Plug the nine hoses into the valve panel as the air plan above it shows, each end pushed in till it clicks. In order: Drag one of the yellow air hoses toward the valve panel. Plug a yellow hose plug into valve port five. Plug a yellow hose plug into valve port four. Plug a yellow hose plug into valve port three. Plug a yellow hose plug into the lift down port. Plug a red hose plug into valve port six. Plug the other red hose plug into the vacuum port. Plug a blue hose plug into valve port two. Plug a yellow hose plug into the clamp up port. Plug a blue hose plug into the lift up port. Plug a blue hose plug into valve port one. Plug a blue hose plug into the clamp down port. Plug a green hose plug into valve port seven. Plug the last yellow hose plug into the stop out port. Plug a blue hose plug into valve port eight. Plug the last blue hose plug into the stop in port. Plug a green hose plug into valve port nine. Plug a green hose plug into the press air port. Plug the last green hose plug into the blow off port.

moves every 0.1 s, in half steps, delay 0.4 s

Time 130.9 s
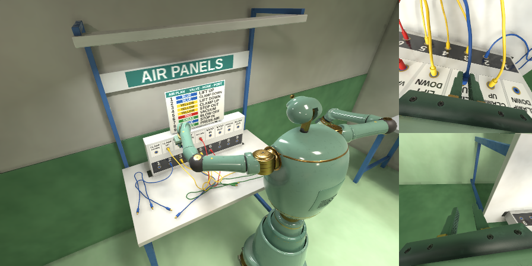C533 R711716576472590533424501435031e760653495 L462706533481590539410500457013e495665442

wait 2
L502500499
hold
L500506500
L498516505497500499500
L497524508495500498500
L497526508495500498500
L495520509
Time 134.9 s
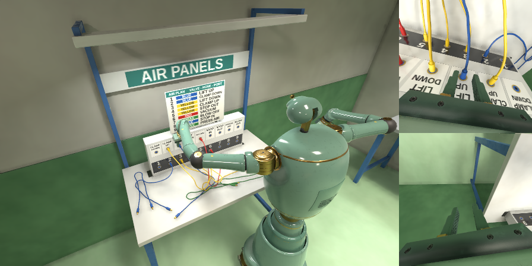C533 R711716576472590533424500435031e760653495 L461704533480591535412500452031e495664445

L519510394498454501500
L519516394498454501500
L522522395499454498500
L522526395499452498500
L522526395497452499500
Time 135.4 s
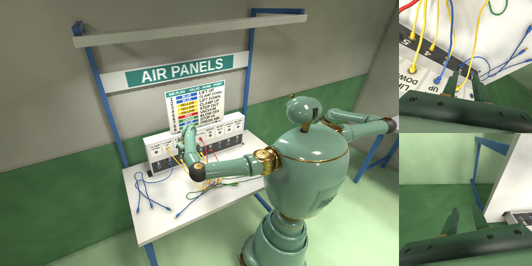C533 R711716576472590533424500435031e760653495 L465701508469591527436500424031e496661420

L524528394497454499500e535496433
L524528394498454501500
L522526395498452501500
L522526395499452498500
L525528396499452498500e547486445
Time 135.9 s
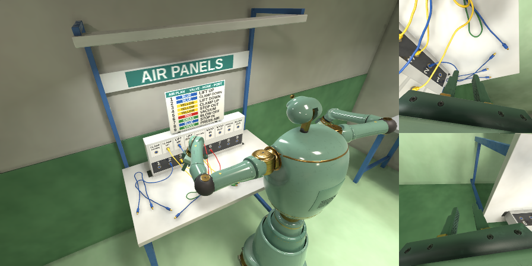C533 R711716576472590533424500435031e760653495 L470706479460591511474500403031e503658399

L525526396498454501500e550488451
L523526397498454501500e552484454
L524526399498454501500e551484459
L524526399498454501500e551484463
L524526399499454498500e552484465
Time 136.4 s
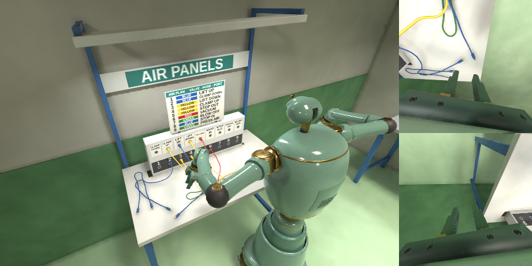C533 R711716576472590533424501435031e760653495 L477715447459591491523500403031e516655382

L524526399499454498500e552488469
L522524400498454501500e551490472
L522524400498454501500e547492478
L523524401498454501500e545494479
L523524406498456501500e543498483
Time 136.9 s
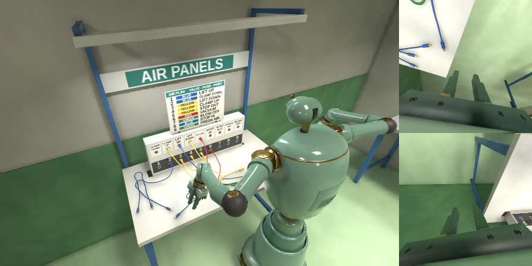C533 R711716576472590533424501435031e760654495 L482721421465590475559500419031e531651370

L519520421499464498500e534500487
L515516436499472498500e524500491
L511512453498478501500
L509508467498484501500e506490499
L505502482500492500500e501488502
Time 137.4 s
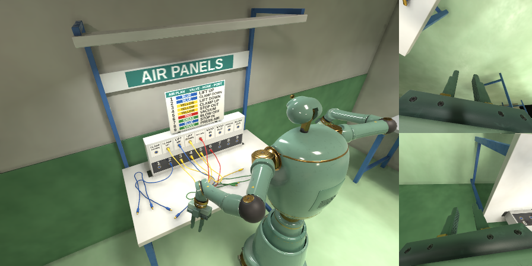C533 R711716576472590533424501435031e760654495 L489729390481590461590500457031e544650363

hold
hold
hold
hold
hold
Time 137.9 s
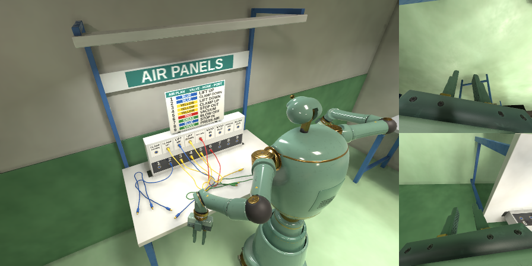C533 R711716576472590533424501435031e759654495 L491732378489590457597500474031e548648362

hold
L499500503
hold
L500500500
hold
B500500499
B500502491
B499507477
B498512462
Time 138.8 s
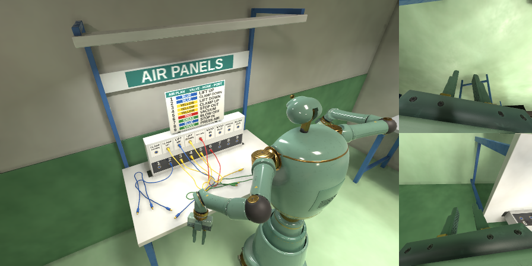C533 R711716576472590533424501435031e760654495 L491732379489590458597500474031e548648362

B498516449
B498519439
B498520434
B498521434
B498520438
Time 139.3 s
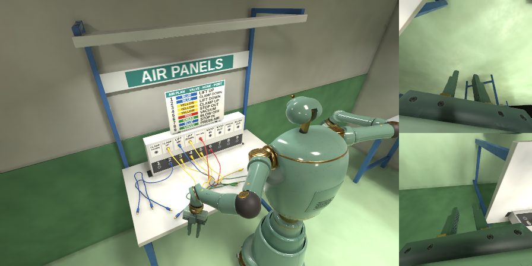C533 R717716569474590535420500440031e760654485 L485732387486590459595500468031e540648367

B499517446
B499513457
B499508473
B499504489
hold
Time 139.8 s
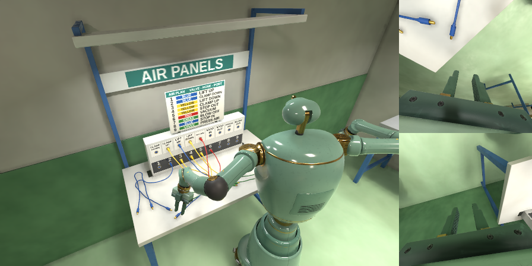C533 R735715538485590541407501463031e756654448 L463732423476590464583500444031e513648387

hold
hold
L500524500
L499550498
L497554499e487532506
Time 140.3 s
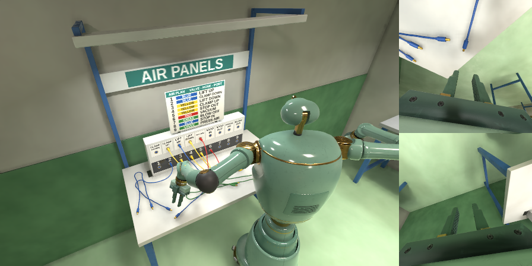C533 R739715529487590542405501470031e752654435 L459732433473590465579500438031e505648396

L499544498e491530504
L500526500
hold
hold
hold
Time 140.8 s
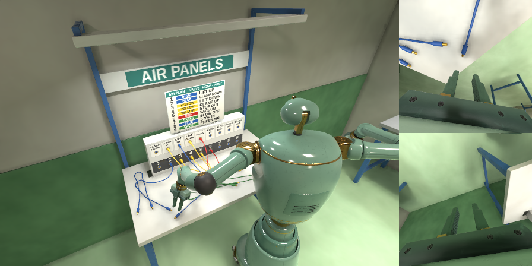C533 R739716529487590541405501470031e752654435 L459741433473590465579500439031e503653397

L496522506500504500500
L492546517500506500500
L490554520500506500500e476536524
L492552517500506500500e482536519
L496546511
L498540505
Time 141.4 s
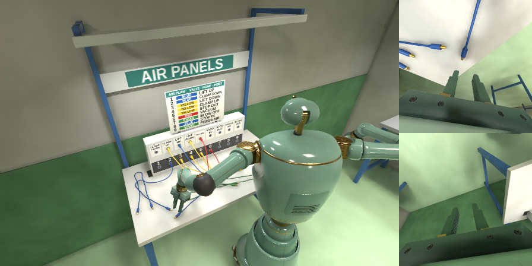C533 R739716529487590541405500470031e752653435 L459746433473590466578500438031e501656398

L501536502502502499500
L500530500
L500516500
hold
L502504499500500500500
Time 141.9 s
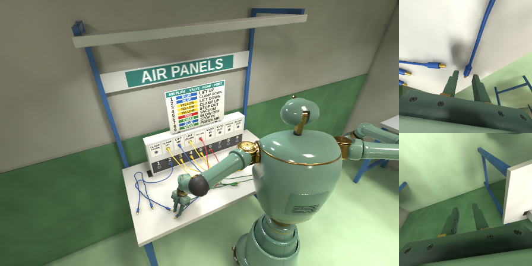C533 R739716529487590541405500470031e752654435 L457759437471590466576500435031e495664405

hold
hold
L500504500499500498468
hold
L503504497
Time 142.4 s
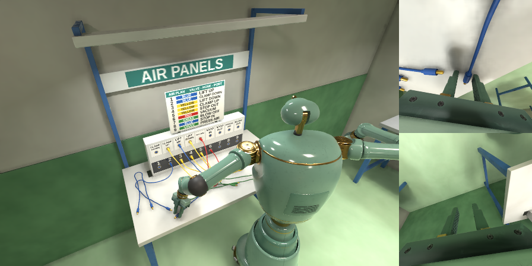C533 R739716529487590541405500470031e752654435 L457764437471590467575500434032e494665406

hold
L504498494
L502472495499502498500e512488483
L500438500500508500500e521468473
L501414502500526500500e534454460
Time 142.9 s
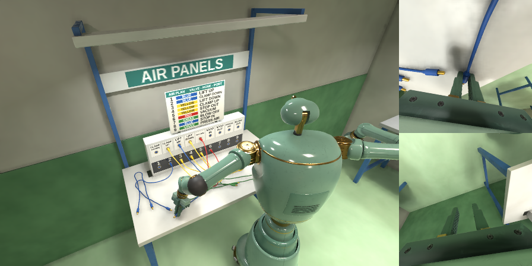C533 R739716529487590541405501470031e752654435 L456764437470590467575501434013e494665406

L500408504500544500500e538436463
L491422519500552500500e519420489
L483444539500554500500e502432510
L472464559500556500500e493468514
L466480571500556500500e487496515
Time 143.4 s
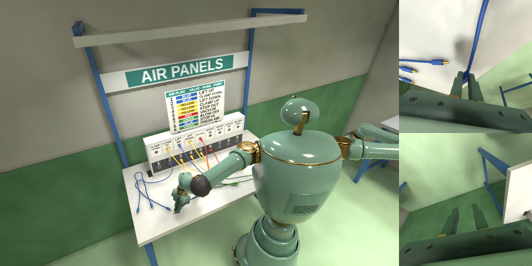C533 R739716529487590541405501470031e752654435 L457752437468590470568500427013e499659400

L463490578502556499500e479508521
L462494584503556501500e476512524
L461496586503556501500e472514530
L461496588501556502500e471514533
L461496588501556502500e469514538
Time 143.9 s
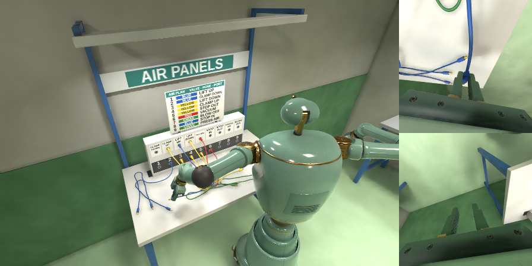C533 R739716529487590541405501470031e752654435 L453738447458590487528499404013e500647401

L461496586502556499500e469514543
L460496585502556499500e472514544
L461496586503556501500e473518546
L462498586503556501500e470526554
L462502586502556499500e470532560
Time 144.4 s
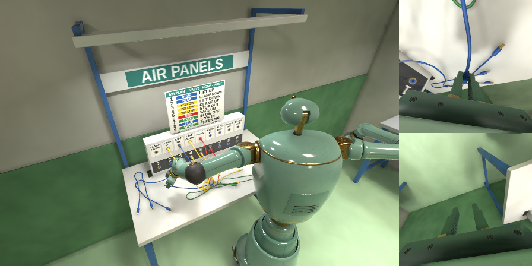C533 R739716529487590541405501470031e752653435 L442737471457590511474499403013e492650410

L462510584502556499500e472538568
L464516580501550502500
L468516570501532502500
L475514556501516502500
L486506531
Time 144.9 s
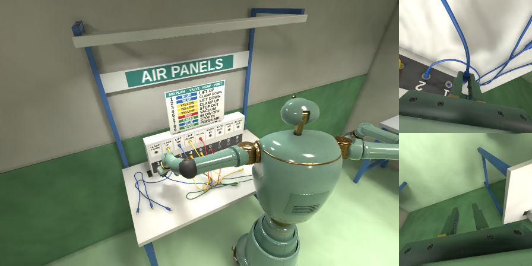C533 R739716529487590541405501470031e752654435 L431737498472590533424500434013e484656425

hold
hold
L501500497
hold
hold
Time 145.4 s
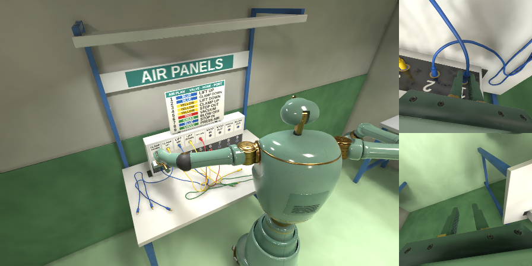C533 R739716529487590541405501470031e752654435 L424741515481590540410500457013e479663443

L496512502499502498500
L494524507
L492526512497502499500
L492522510
L493512508
